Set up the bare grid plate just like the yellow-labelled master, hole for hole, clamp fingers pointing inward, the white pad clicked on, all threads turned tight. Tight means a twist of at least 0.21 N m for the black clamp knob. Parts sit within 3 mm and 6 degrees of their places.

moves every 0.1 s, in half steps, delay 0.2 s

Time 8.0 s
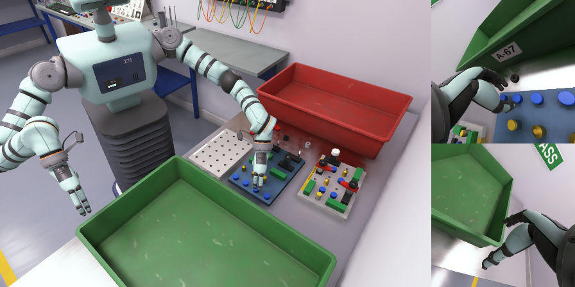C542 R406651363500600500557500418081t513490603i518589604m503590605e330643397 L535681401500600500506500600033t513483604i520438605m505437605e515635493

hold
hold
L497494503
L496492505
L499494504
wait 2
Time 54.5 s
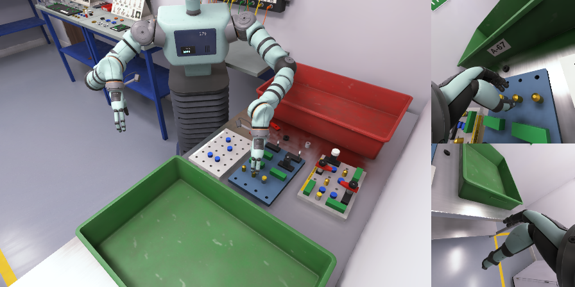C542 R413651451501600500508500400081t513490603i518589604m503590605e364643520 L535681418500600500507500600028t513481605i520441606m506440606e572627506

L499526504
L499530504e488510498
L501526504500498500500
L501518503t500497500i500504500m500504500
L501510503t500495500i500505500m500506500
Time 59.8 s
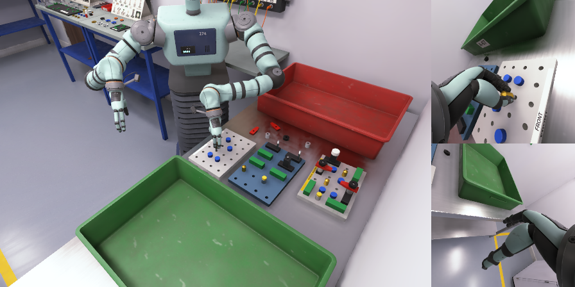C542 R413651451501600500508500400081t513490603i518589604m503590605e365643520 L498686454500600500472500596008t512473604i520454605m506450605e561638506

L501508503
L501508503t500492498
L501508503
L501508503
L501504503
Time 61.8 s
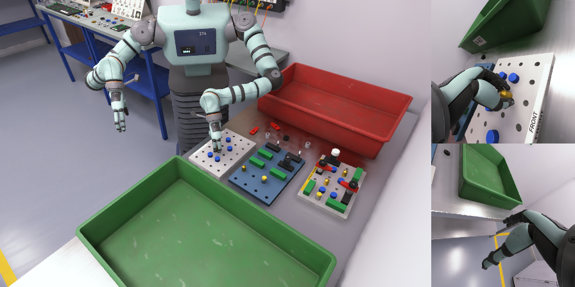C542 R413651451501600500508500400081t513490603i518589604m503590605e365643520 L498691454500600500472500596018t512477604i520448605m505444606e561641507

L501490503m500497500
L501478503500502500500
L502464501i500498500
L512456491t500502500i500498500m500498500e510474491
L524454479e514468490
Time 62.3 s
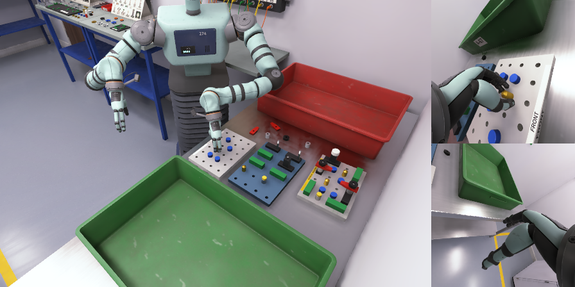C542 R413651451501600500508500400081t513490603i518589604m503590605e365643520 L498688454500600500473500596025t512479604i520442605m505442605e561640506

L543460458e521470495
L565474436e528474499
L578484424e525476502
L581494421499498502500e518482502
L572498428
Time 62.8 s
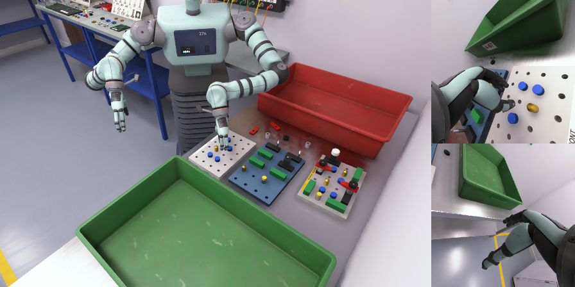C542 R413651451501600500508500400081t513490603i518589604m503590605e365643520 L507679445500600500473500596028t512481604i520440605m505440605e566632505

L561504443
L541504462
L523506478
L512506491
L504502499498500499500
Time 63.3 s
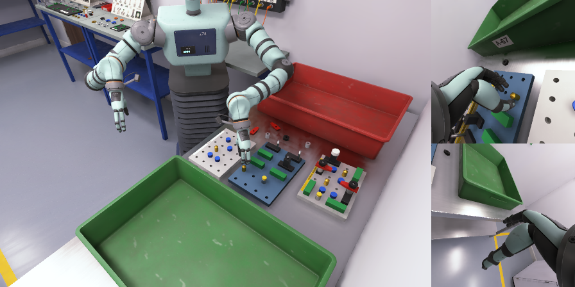C542 R413651451501600500508500400081t513490603i518589604m503590605e364643520 L524679427500600501472499596028t512481604i520440605m505440605e569629505

L502500501
hold
hold
hold
hold
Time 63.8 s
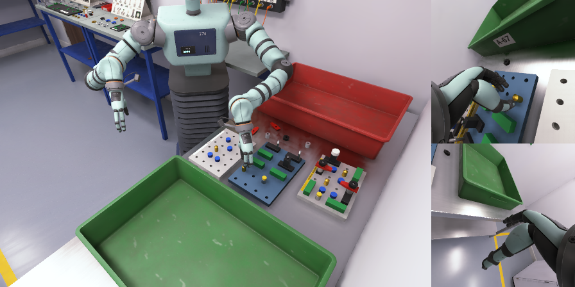C542 R413651451501600500508500400081t513490603i518589604m503590605e364643520 L526681425500600500472500596028t512481604i520440605m505440605e568630505

L501504504
L501516504
L501526504500498500500
L501530504
L499526504
L499518502t501497500i500502500m500503500
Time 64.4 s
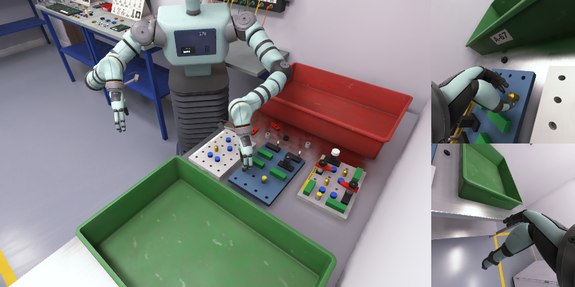C542 R413651451501600500508500400081t513490603i518589604m503590605e364643520 L526686425500600500471500596028t512481604i520440605m505440605e568631505

L501510503t501495500i500504500m500505500
Li500504500
L501498503t500501500i499500500m501500500
L501498503t500496499i500502499m500502499
Lt500499500i500502500m500502500
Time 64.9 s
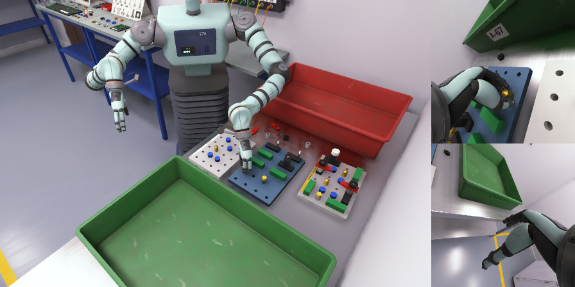C542 R413651451501600500508500400081t513490603i518589604m503590605e364643520 L526690426500600500471500596022t513478604i520443605m505444605e567634506

Lt500497500i500504500m500505500
Lt500498501
Lt500497500i500504500m500505500
Lt500497500i500504500m500505500
Lt500496500i500504500m500505500
Lt500501500i500504500m500499500
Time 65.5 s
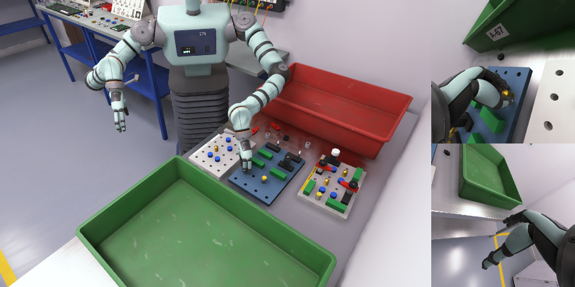C542 R413651451501600500508500400081t513490603i518589604m503590605e364643520 L526690426500600500471500596013t513474604i520448605m505449605e567634506

Lt500498499i500501500m500502499
Lt500493498i499502499m500504498
Lt501491498m500505498
Li499503499
Lm499505498
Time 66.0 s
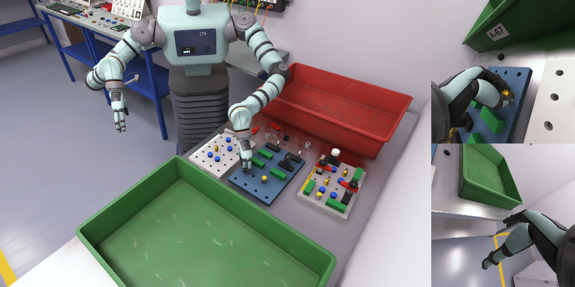C542 R413651451501600500508500400081t513490603i518589604m503590605e364643520 L526690426500600500471500596010t513473604i520450605m506451605e567634506

Li500504499
hold
hold
L501494503
L501490503
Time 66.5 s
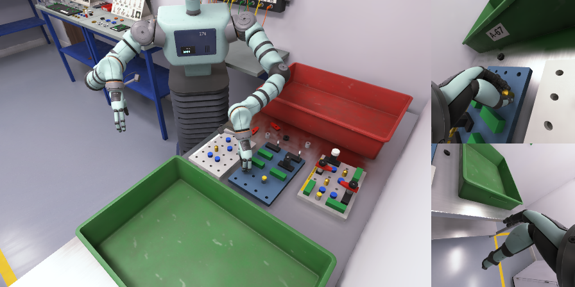C542 R413651451501600500508500400081t513490603i518589604m503590605e364643520 L526690426500600500471500596009t513473604i520450605m505451605e567634506

L501486503500502500500
L501484503
L499480502
L499478502
L499476508t499492498
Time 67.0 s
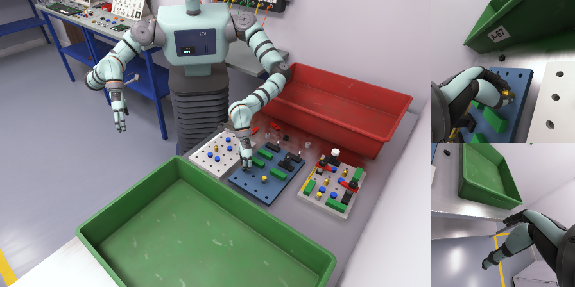C542 R413651451501600500508500400081t513490603i518589604m503590605e364643520 L526688426500600500472500596009t514473604i520450605m505451605e567633506

L498474518
L494480540
L492488563e532498518
L489492585t500491497i499504498e536500523
L486496599t501490496i499505498e537506528
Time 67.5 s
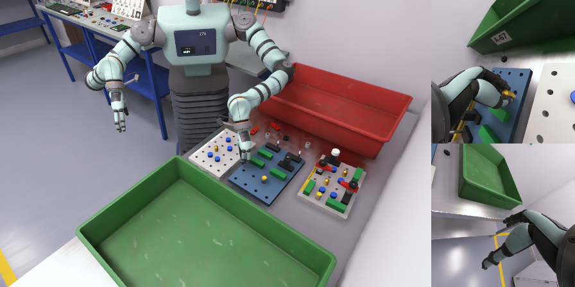C542 R413651451501600500508500400081t513490603i518589604m503590605e364643520 L525682432500600500472500596009t513472604i520450605m505451605e571632507

L484498598t501489496m500505498
L485502590
L488506574
L493508557
L495506537
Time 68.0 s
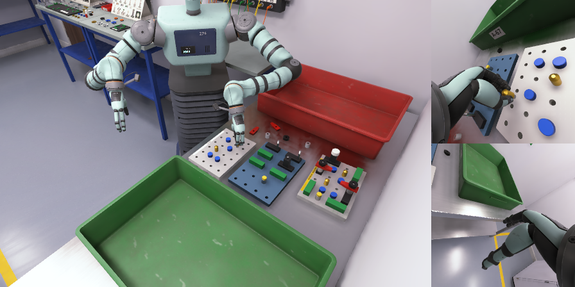C542 R413651451501600500508500400081t513490603i518589604m503590605e364643520 L521682456500600499472501596008t513472604i520450605m505451605e580633514

L496506522t500491498
L499504510t500493498i499504499m500504498
L498500506
hold
L501498503m500504499
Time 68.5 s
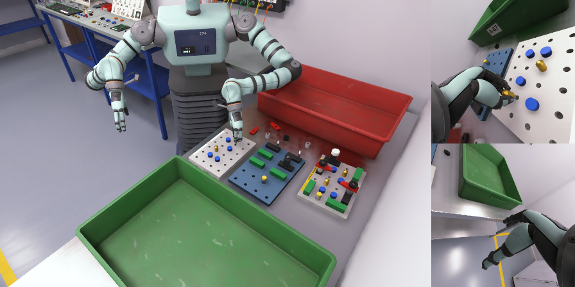C542 R413651451501600500508500400081t513490603i518589604m503590605e365643520 L520685463500600500472500596009t513472604i520450605m505451605e582636517

hold
hold
hold
L499498502
L499504502
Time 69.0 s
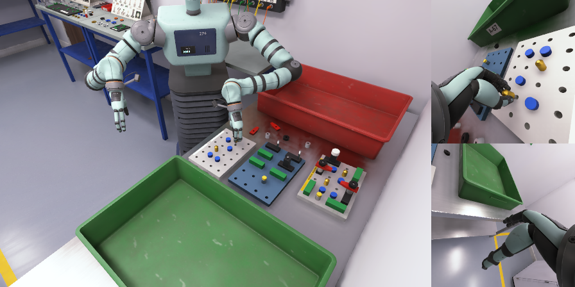C542 R413651451501600500508500400081t513490603i518589604m503590605e365643520 L520685463500600500472500596009t513472604i520450605m505451606e582636517

L499508502
L501508503
L502508501
L502508501
L501508503
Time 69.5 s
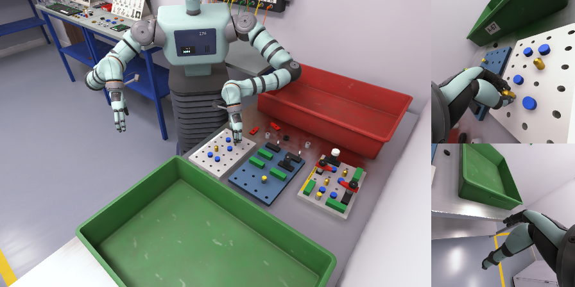C542 R413651451501600500508500400081t513490603i518589604m503590605e365643520 L520687463500600500472500596009t513472604i520450605m505451606e581637517

L499508502
L499506502
L501506503
hold
hold
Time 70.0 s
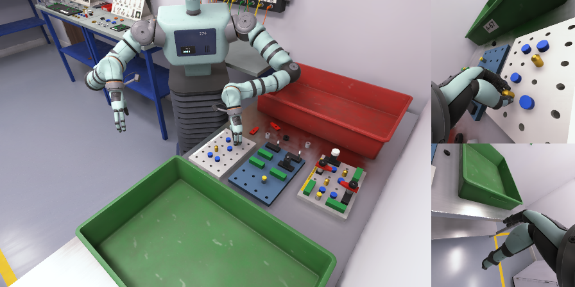C542 R413651451501600500508500400081t513490603i518589604m503590605e365643520 L520690463500600500472500596009t513472604i520450605m505451606e581638518

Lt501491497i498505498m500505497
Lt501490497
Lt501494499i499503499m500503499
Lt500499500i501501500m500501500
Lt500501500i501499500m500499500
Lt500501500i500498500m500498500
Lt500502500i500498500m500497500
Lt500503500i500497500m500497500
Lt500504500i500497500m500497500
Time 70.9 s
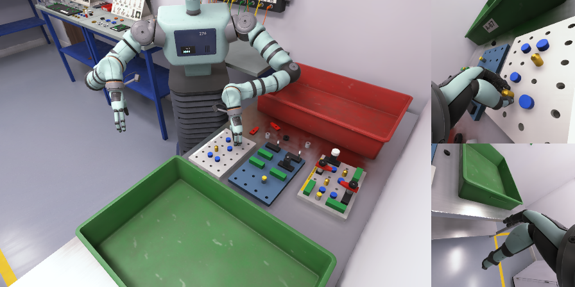C542 R413651451501600500508500400081t513490603i518589604m503590605e365643520 L520690463500600500472500596012t513474604i520449605m505450605e581639518

L499496502t500502500m500495500
Li500498500m500497500
hold
L501496503t500502500i500497500m500497500
L501492503
L501484503
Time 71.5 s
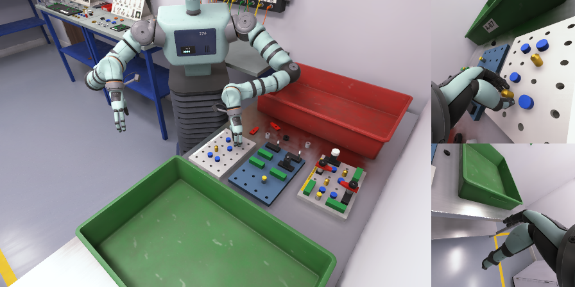C542 R413651451501600500508500400081t513490603i518589604m503590605e365643520 L520690463500600500472500596020t513477604i520445605m505444605e581639518

L499472502498502499500
L501462496t500503500i500497500m500498500e504476489
L507458486500500500500
L515460469
L528468444
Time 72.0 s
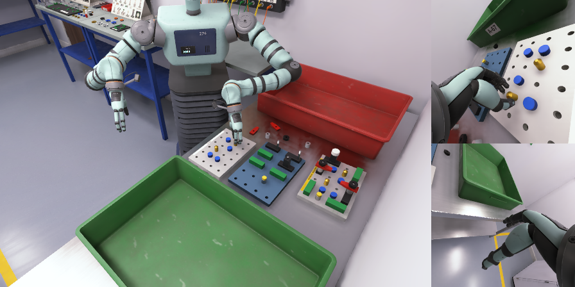C542 R413651451501600500508500400081t513490603i518589604m503590605e365643520 L520685462500600499473501596025t513479604i520442605m505441605e582636517

L538474422
L543482409
L546488400
L548494396
L546498400
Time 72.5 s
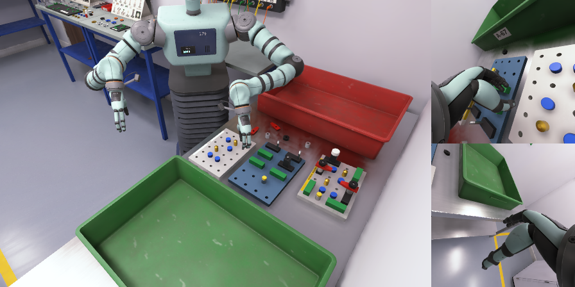C542 R413651451500600500508500400081t513490603i518589604m503590605e365643520 L528678445500600501473500596029t512481604i520440605m505440605e581629513

L544500407
L540502419498498499500
L532504433
L524504451
L514506473
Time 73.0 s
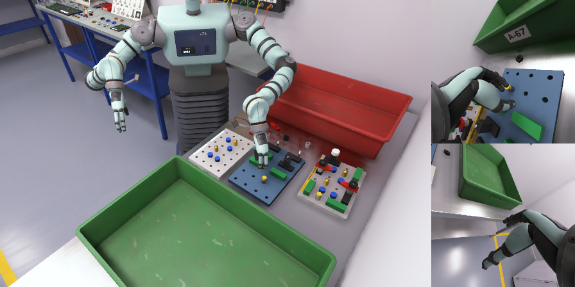C542 R413651451500600500508500400081t513490603i518589604m503590605e364643520 L539678418500600502472499596029t512481604i520440605m505440605e571627505

L507506487
L504504495
hold
hold
hold
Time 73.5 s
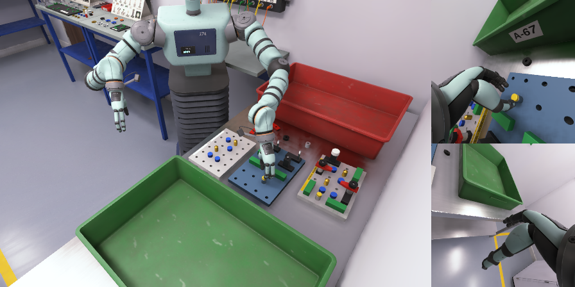C542 R413651451501600500508500400081t513490603i518589604m503590605e364643520 L543680410500600501472499596029t512481604i520440605m505440605e564627502

hold
hold
L501498504
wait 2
L501506504
L500516506497500501500
L500526506
L501530504
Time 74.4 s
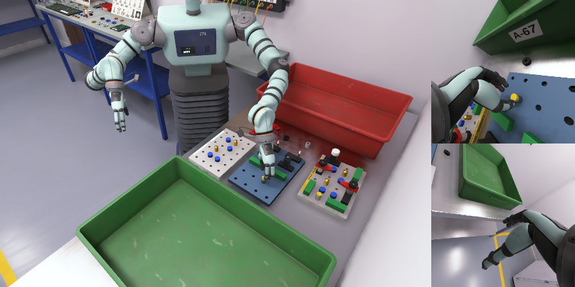C542 R413651451501600500508500400081t513490603i518589604m503590605e364643520 L543681410500600500472500596029t512481604i520440605m505440605e564628502

L501526503
L501518503t500497500i500502500m500503500
L499508504t500495500i500505500m500505500
L501502504t500495500e491496495
Lt500499500i499500500m500501500e493494495
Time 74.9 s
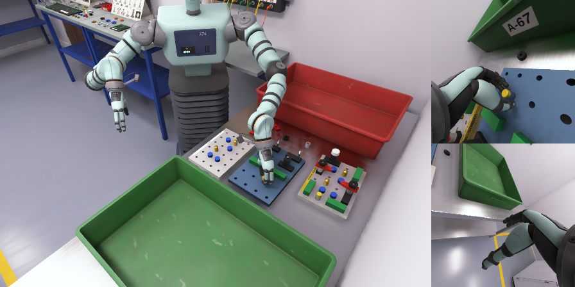C542 R413651451501600500508500400081t513490603i518589604m503590605e364643520 L543689411500600499472500596028t512481604i520440605m505440605e562631503

Lt500495499i499502500m500503499
Lt500499500i500502500m500501500
Lt500498499m500502499
Lt500500501m500502500
Lt500497500i500505500m500505500
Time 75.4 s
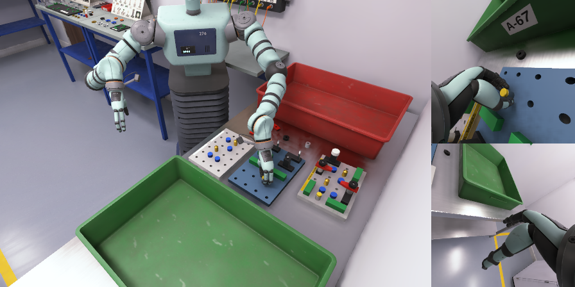C542 R413651451501600500508500400081t513490603i518589604m503590605e365643520 L543690411500600499472501596018t513475604i520444605m505445605e562631503

hold
Lt500496500i500505500m500499500
Lt500501500i500502500m500501500
Lt500495499i499502499m500504499
Lt501492498i499504499m500507498
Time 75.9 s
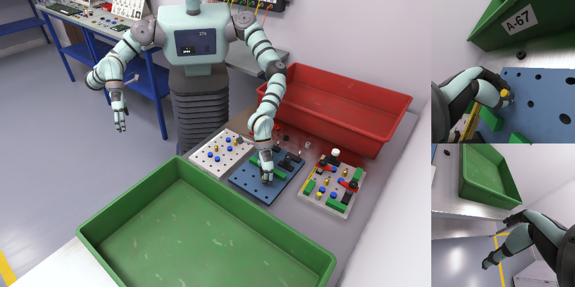C542 R413651451501600500508500400081t513490603i518589604m503590605e365643520 L543690411500600499472501596013t513474605i520449606m505448606e562631503

Lm500505498
Lt501491498i499504499m500505498
hold
hold
L501494503
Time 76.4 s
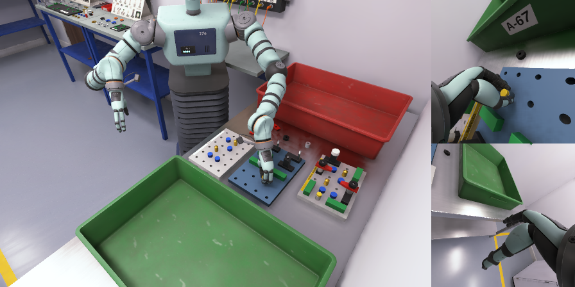C542 R413651451501600500508500400081t513490603i518589604m503590605e365643520 L543690411500600499472501596011t513473605i520450606m506449606e562631503

L501492503
L501486504
L499482504500502500500
L501480503
L501478504
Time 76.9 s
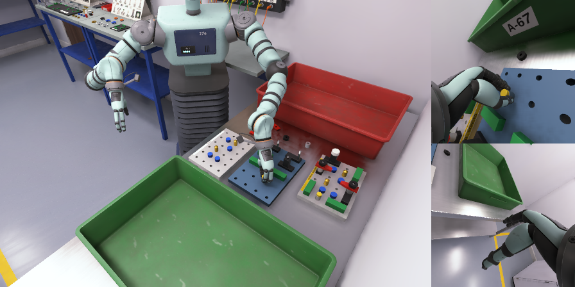C542 R413651451501600500508500400081t513490603i518589604m503590605e365643520 L543688411500600499472501596011t513473605i520450606m506449606e563630503

L491474507
L478474513
L453480526
L427486538
L406490549
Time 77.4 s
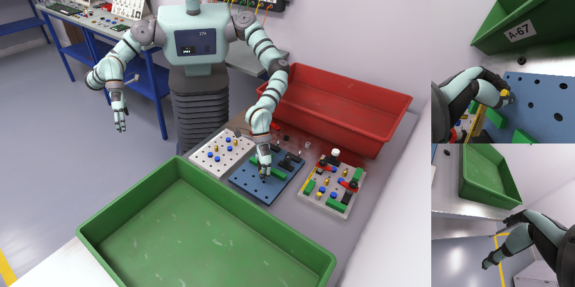C542 R413651451501600500508500400081t513490603i518589604m503590605e364643520 L539683413500600499473501596011t513473605i520450606m506449606e565628503

L393494557t500489496i500505498m499506497e474510491
L388496560502498501500t500488496m499507497e462510488
L388498560i499505498e452514487
L391500557
L398502553
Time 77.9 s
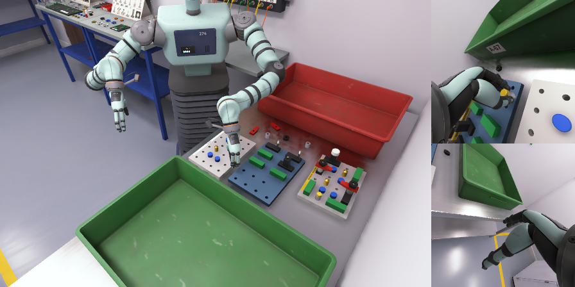C542 R413651451501600500508500400081t513490603i518589604m503590605e364643520 L512681426500600499472501596011t513473604i521450605m505449605e561631502

L414504546
L432504535t500492497i500503499m500505498
L458506523
L478506513
L493504508t500492498
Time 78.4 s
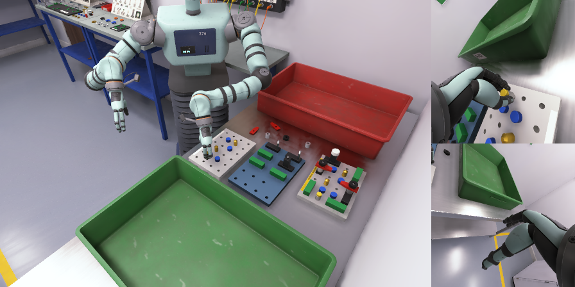C542 R413651451501600500508500400081t513490603i518589604m503590605e365643520 L488683438500600500472500596011t513473604i520450605m505449605e547636500

L498500506
hold
L501498503
hold
hold
hold
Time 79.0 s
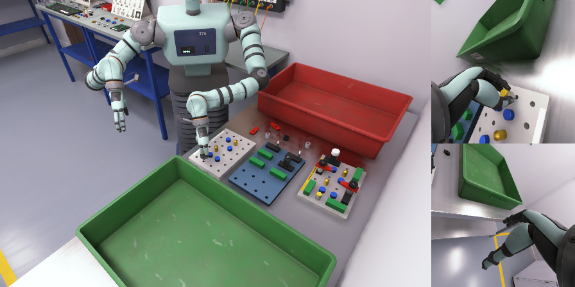C542 R413651451501600500508500400081t513490603i518589604m503590605e365643520 L486685439500600500472500596011t513473604i521450605m505449605e545637500

hold
hold
L504496501
hold
hold
L501496503
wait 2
L499498502
L497502501
L497506501
L501508503
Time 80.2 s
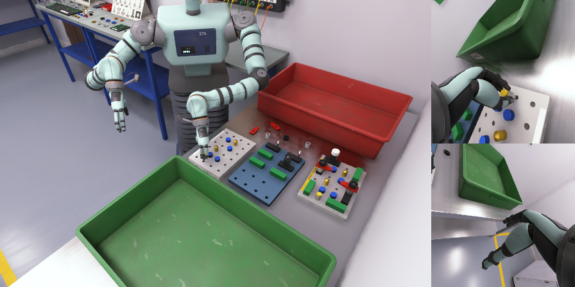C542 R413651451501600500508500400081t513490603i518589604m503590605e365643520 L486685439500600500472500596011t513473604i521450605m505449605e545637500

L503508503
L501508503
L501506503
L501506503
L502508501
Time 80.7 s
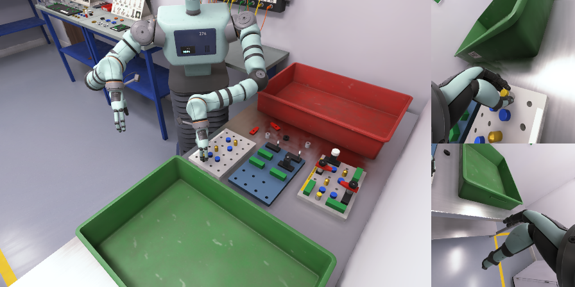C542 R413651451501600500508500400081t513490603i518589604m503590605e365643520 L486688439500600500472500596011t513473604i521450605m505449605e544638501

hold
L501498503
hold
hold
Lt500495499i499502500m500503499
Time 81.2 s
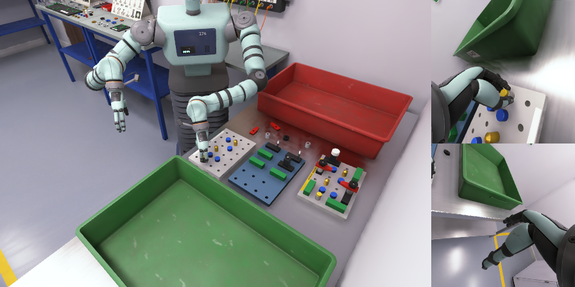C542 R413651451501600500508500400081t513490603i518589604m503590605e365643520 L486690439500600500472500596011t513473604i521450605m505449605e543639501

Lt500499500i500501500m500501500
Lt500501500i500499500m500499500
L503498503t500501500i500498500m500498500
Lt500502500i500497500m500498500
Lt500503500i500497500m500497500
hold
Lt500501500i500497500m500498500
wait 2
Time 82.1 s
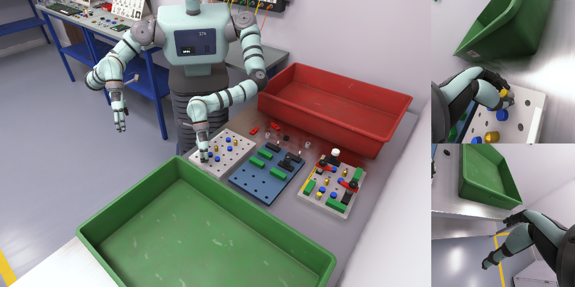C542 R413651451501600500508500400081t513490603i518589604m503590605e365643520 L486690439500600500472500596019t512477605i521446605m505445606e543639501

L501494503t500503500i500497500m500497500
L501492503
L501484503500502500500e500488494
L501470503e503482491
L510460501500498500500t500503500i499496500m500497500
L526456499500492500500t500508500i499491500m500492500
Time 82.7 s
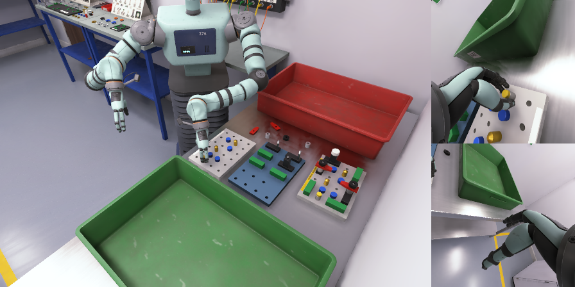C542 R413651451501600500508500400081t513490603i518589604m503590605e365643520 L486688439500600500473500596025t512480605i521442605m505442606e544638501

L550458497500484500500t500514500i500486500m500486500
L583468493500474500500t500517500i500483500m500483500
L610478490500468500500t500518500i500483500m500483499
L621488488500464500500e559490513
L623494488500462500500
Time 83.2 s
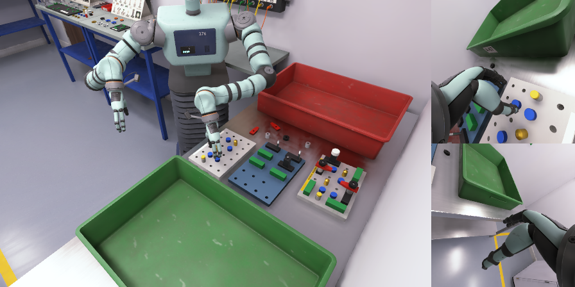C542 R413651451501600500508500400081t513490603i518589604m503590605e365643520 L500678437500600500459500591056t512494605i520426606m505426606e552634501

L621498488501462498500m500498500
L610502490501466498500
L590504492500472500500
L568506494500480500500
L541508498501488498500
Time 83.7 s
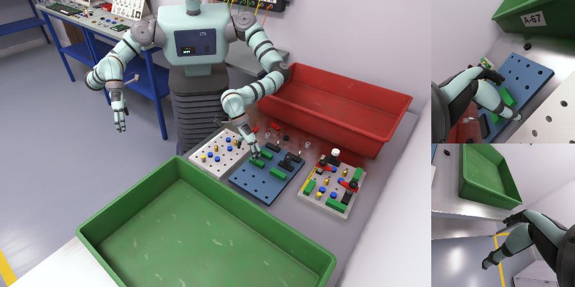C542 R413651451501600500508500400081t513490603i518589604m503590605e364643520 L531678434500600500431500572074t512504605i520417606m505417605e567633505

L522506499501492498500
L510502501
hold
hold
hold
